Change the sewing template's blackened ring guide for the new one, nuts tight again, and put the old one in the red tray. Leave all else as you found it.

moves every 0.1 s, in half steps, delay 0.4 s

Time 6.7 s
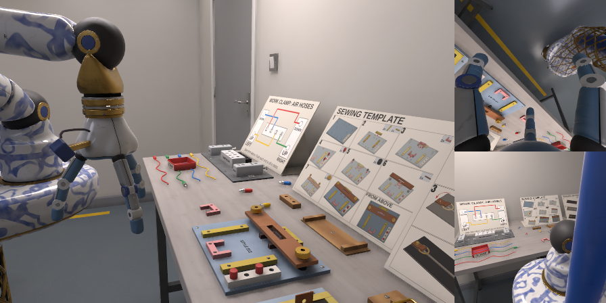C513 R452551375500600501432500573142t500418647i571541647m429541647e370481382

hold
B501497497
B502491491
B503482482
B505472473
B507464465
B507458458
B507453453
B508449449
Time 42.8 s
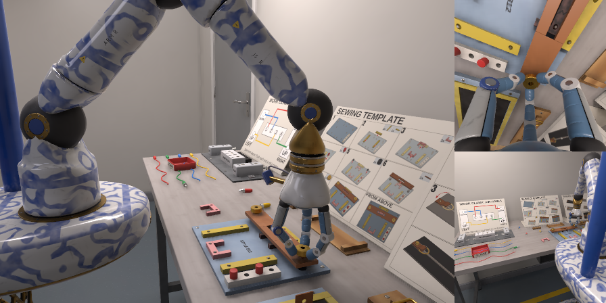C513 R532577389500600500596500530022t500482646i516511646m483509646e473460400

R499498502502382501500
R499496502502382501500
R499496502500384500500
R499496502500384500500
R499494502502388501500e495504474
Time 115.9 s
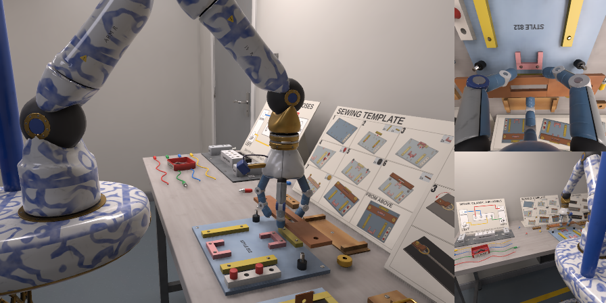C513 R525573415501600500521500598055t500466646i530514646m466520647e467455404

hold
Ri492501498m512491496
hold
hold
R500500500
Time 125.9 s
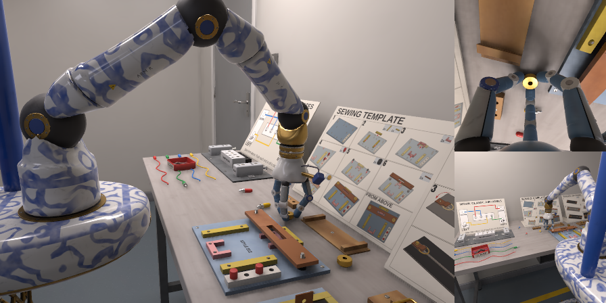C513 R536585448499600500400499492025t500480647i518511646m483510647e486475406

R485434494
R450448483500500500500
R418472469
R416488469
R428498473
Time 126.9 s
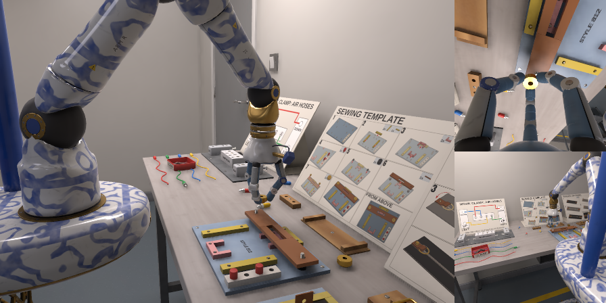C513 R517572441500600500400500493022t500481646i517510645m484509645e470457400

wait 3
R500502500
R500506500
R498508499
R498508499
R500510500
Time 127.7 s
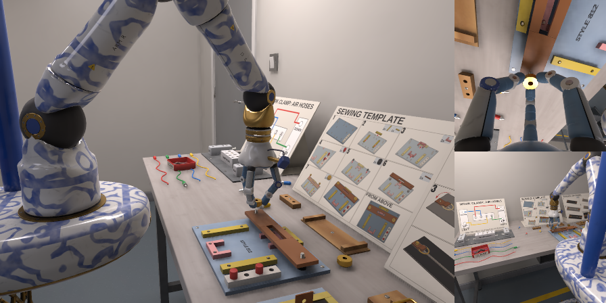C513 R515574440499600500400499493022t500481646i517510645m484509645e469457400

R500510500
R500510500
R499508502
R499508502
R500500500
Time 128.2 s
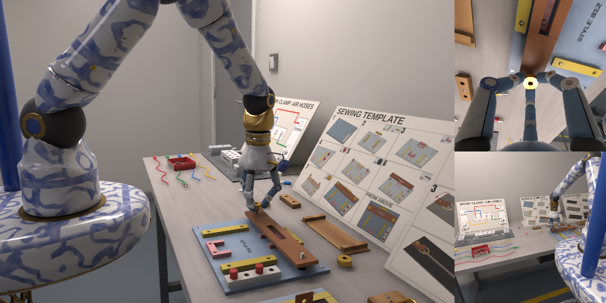C513 R515576440499600500400499493022t500481646i517510645m484509645e471458400

R500498500i486490493m512492494
hold
hold
hold
hold
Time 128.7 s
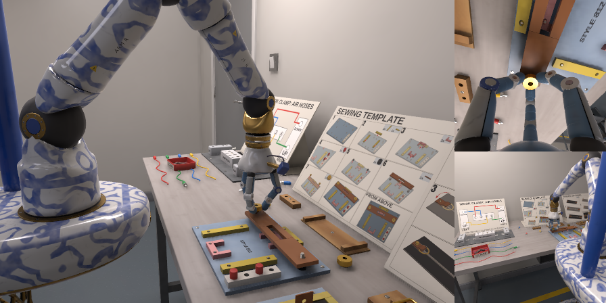C513 R515577440500600500400500493022t500481646i517510645m485509645e471458400

R500502500500528500500
R500504500501562498500
R498504499500588500500
R498504499500606500500
R498504499498616499500
R498504499500616500500
R498504499500616500500
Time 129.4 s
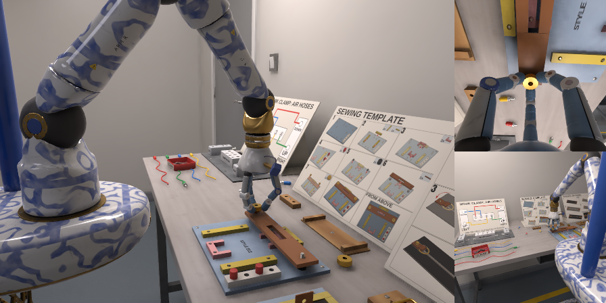C513 R515577440500600501403500523022t500481646i517509645m485509645e470457402

R497504498499618502500
R497504498499616502500
R497504498500616500500
R496504499500616500500
R496504499500616500500
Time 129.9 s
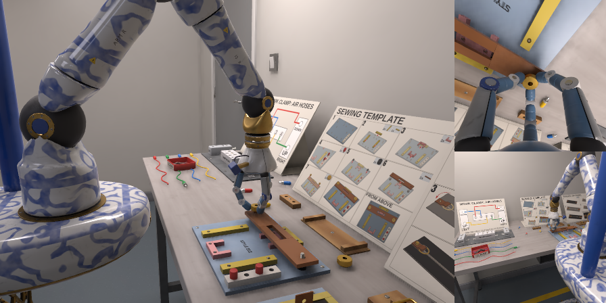C513 R515577440501600500474500597022t500481646i517509645m484509645e467455411

R496504499499616502500
R496504499499616502500
R497504500500618500500
R497504500500618500500
R497504500500616500500
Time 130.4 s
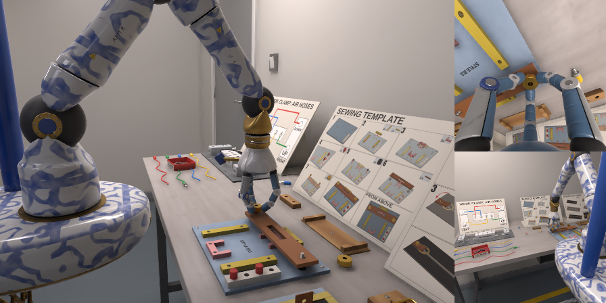C513 R515577440500600500573499568022t500481646i517510645m484510646e464454420

R496504502500616500500i486490492m512490494
R496504502499616502500
R497504500499616502500
R499504502498618499500
R499504502498618499500
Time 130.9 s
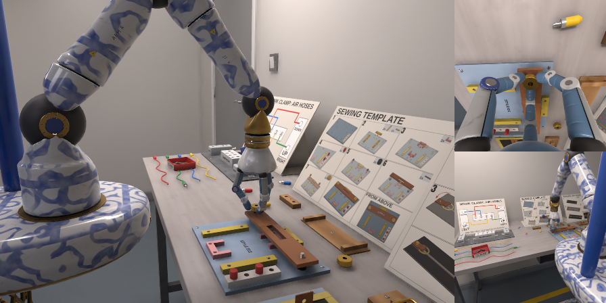C513 R515577440500600501594500466022t500482646i517510645m484510646e461454428

R499504502500616500500
R499502502500616500500
R499502502500616500500
R499504502500612500500
R500504500498596499500
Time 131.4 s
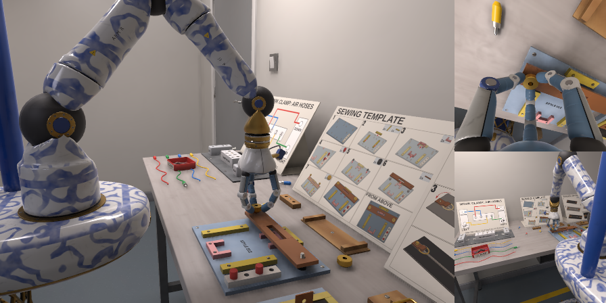C513 R515577440500600500513500401022t500482646i517510646m484509646e458456438

R500502500497576500500t500509496i489492494m508493495
R500502500500544500500t500503499i496497499m503498499
R500500500500514500500t500499500i500501500m500501500
R498498499500476500500t500499500i501501500m499501500
R498500499500442500500t500499500i501501500m498501500
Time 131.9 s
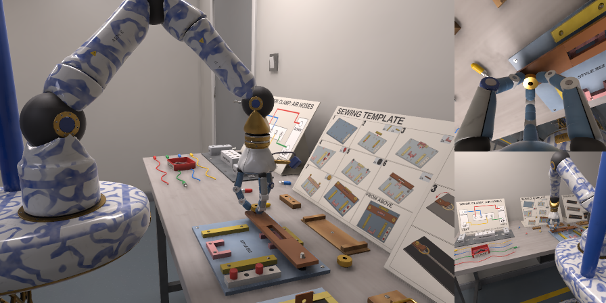C513 R515577440500600500425500434022t500481646i517510646m485509646e455459447

R498500499500414500500t500498500i502501500m498501500
R500498500500396500500t500497500i503501500m497501500
R500498500502386501500i502501500m498501500
R501500498502384501500t500498500m497501500
R500500500500386500500m498501500
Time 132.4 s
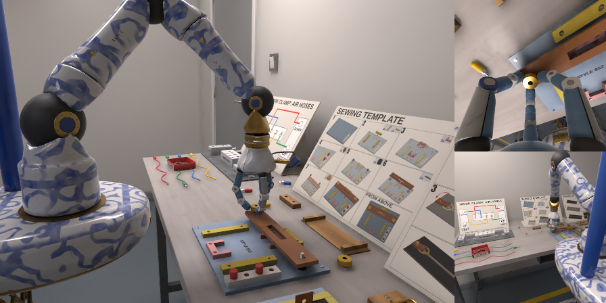C513 R514577440500600500437500422027t500479647i519511646m483511646e455459447

R500500500500386500500t500499500m498501500
R500498500500384500500t500499500i501500500
R501500498502384501500
R500500500500386503500
R500500500500386500500
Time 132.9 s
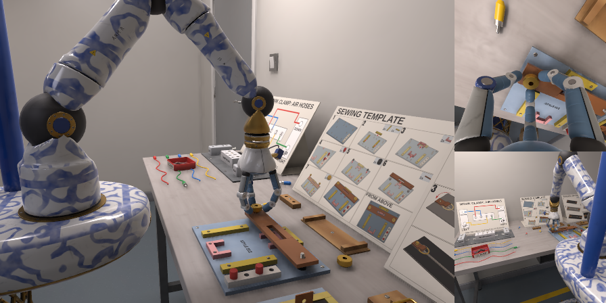C513 R514577440500600500528500404033t500476647i521512646m479512646e458456437

R500500500500386500500
R498500499502386501500
R500500500502384501500
R500500500500384500500
R500498500500386500500
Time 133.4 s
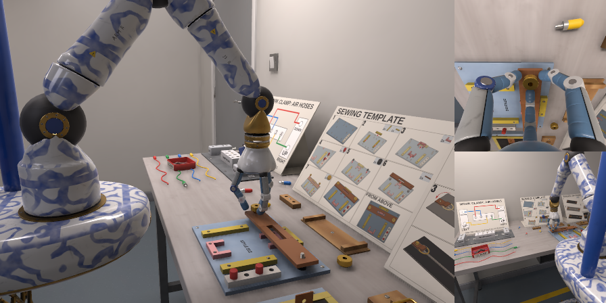C513 R515577440501600500600499492034t500475647i522512646m478512646e461454428

R500500500499386502500
R500500500499386502500
R500500500502386501500
R500500500502384501500
R500500500500386500500e509504474
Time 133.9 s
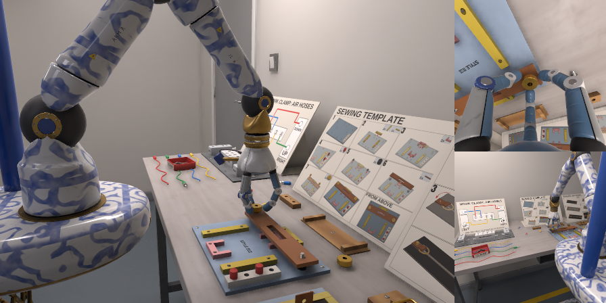C513 R514577440500600500553500585035t500475647i522512646m478512646e464454419

R500500500500386500500
R498500499502386501500
R500500500502384501500
R500500500500388500500t500503500i498499500m502499500
R500500500500404500500t500505500i496498500m504498500
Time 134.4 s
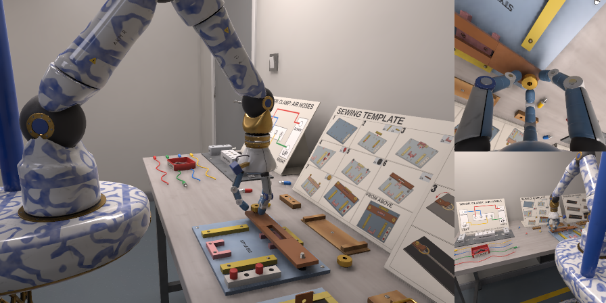C513 R515577440500600500449500586035t500475647i522512646m478512646e467455411

R500500500500426500500t500505500
R500498500501460498500t500501500i496498500m504498500
Rt500501500i499500500m501499500
R500500500500498500500t500505498i495497498m505497498
Rt500509496i492495496m508495496
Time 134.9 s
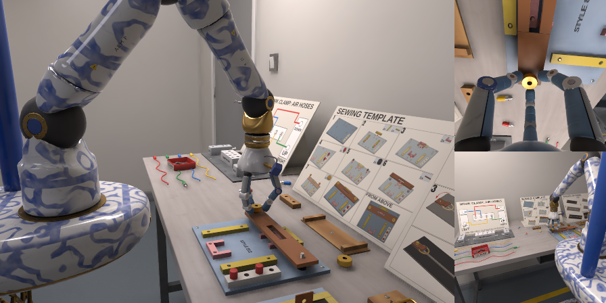C513 R514577440500600500400500504029t500478647i520511646m481511646e471458402

Rt500507497i494496497m506497497
R500500500500506500500t500507497i492495496m507496496
R500500500500530500500t500508496i490494495m509495495
R500498500500558500500
R498498499500586500500t500508497m508494496
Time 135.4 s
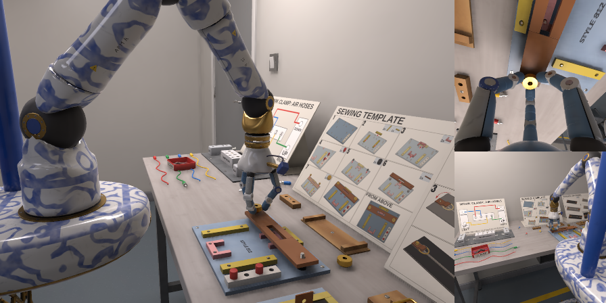C513 R515577440500600500400500492023t500480646i517510646m484509646e471458401

R498498499500606500500t500510496i489493494m509493495
R498498499500614500500t500511495i487493493m511492494
R498498499500614500500t500513494i487492493m512492493
R498498499500616500500
R498498499500616500500t500512495m513492493
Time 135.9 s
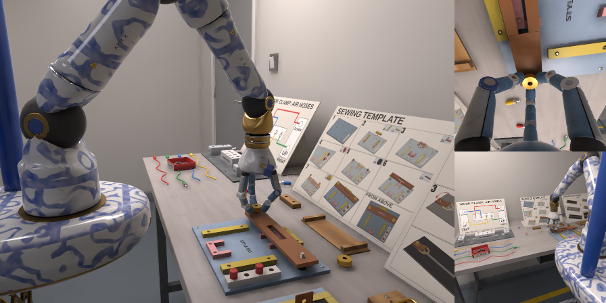C513 R515577440500600500409500542023t500480646i517510646m484510645e470457404

R498498499499616502500
R498498499499614502500
R498498499498614499500
R496498499498614499500
R497498500500616500500
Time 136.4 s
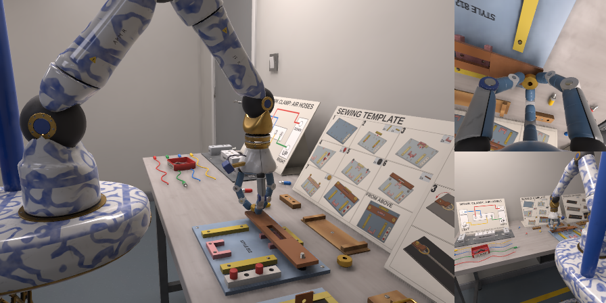C513 R515577440500600501496499600022t500481646i516510645m484509645e467455413

R497498500500616500500
R497498500500614500500
R497498500500614500500
R497498500500614500500
R497498500500616500500
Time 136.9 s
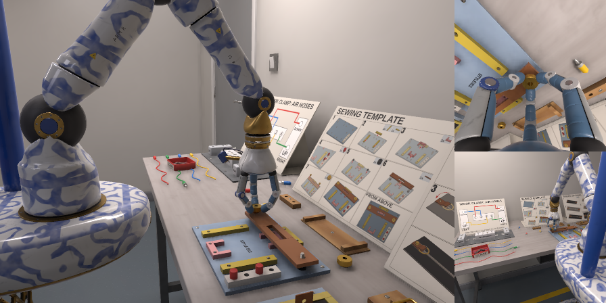C513 R515577440500600500587500550022t500481646i516510645m484510645e464454422

R497498500500614500500
R497498500500616500500
R497498500497616500500
R497498500497616500500i486490492m511490493
R499498502500614500500
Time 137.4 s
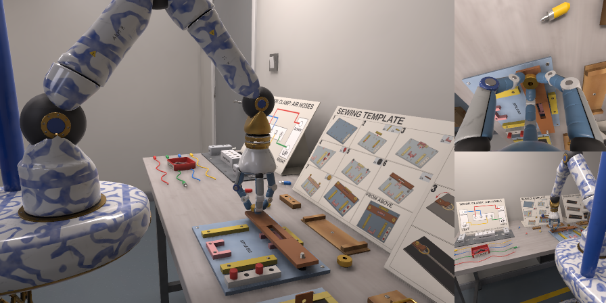C513 R515577440500600501584500446022t500481646i517510645m485510645e461454430

R499498502500614500500
R499498502498616499500e485514544
R499498502498612499500
R500498500498594499500
R500498500500574500500t500509496i489493494m508493495
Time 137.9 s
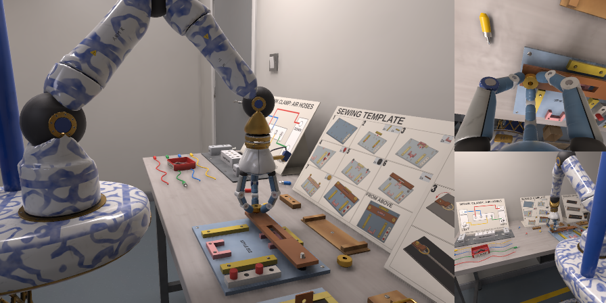C513 R515577440500600501491501400022t500481646i517510646m485510645e458457439

R500498500500544500500t500503499i496498499m503498499
R498498499500512500500t500499500i501500500m500501500
R498498499500474500500t500499500i501501500m499501500
R498498499500442500500t500499500i501501500m498501500
R500498500500412500500t500498500i502501500m498501500
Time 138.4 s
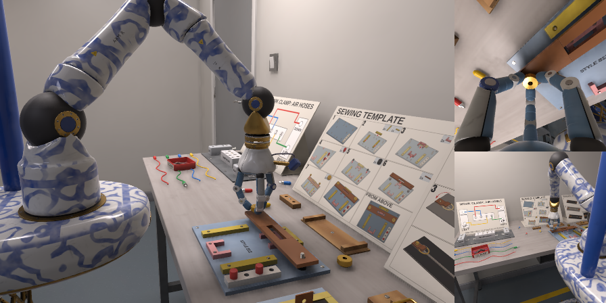C513 R515578440500600501418500443022t500481646i517510646m485509645e455460448

R500500500500394500500m498501500
R500500500500386500500t500498499
R501500498500384500500t500498500m498501500
R500498500502384501500m498501500
R500500500502384501500i501501500m497501500
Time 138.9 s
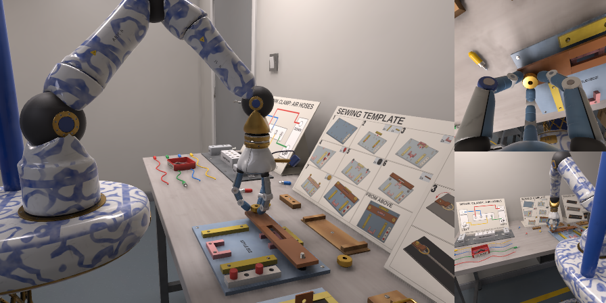C513 R514577440500600500445500417028t500478647i519511646m483511646e456458445

R500500500500384500500t500499500m498501501
R500500500500386500500m498500501
R500498500500386500500m499500501
R501498498502384501500
R500500500500386503500
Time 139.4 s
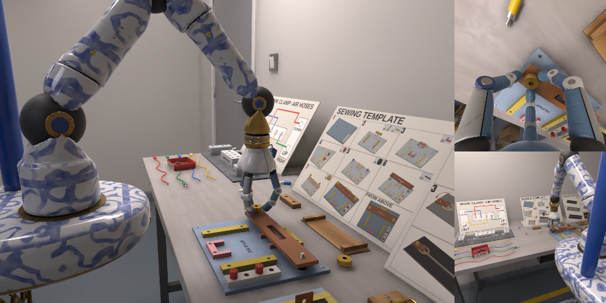C513 R514577440500600500558500418033t500475647i521512646m480512646e459455435

R500500500499386502500
R500500500500386500500
R498500499502386501500
R500500500502384501500
R500500500502384501500
